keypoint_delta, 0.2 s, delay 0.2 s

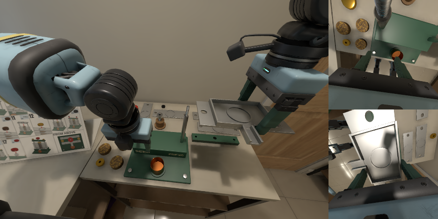R 211 187 193, 1 100 0, 12 0 99, 90. L -88 320 179, 1 100 7, 100 0 -10, 65. Base. Head 5 42. Camera 450, 0 67 74, 100 0 0

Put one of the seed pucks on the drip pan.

R410466523503500520496499481 L416514523500499508500499508 B500500500
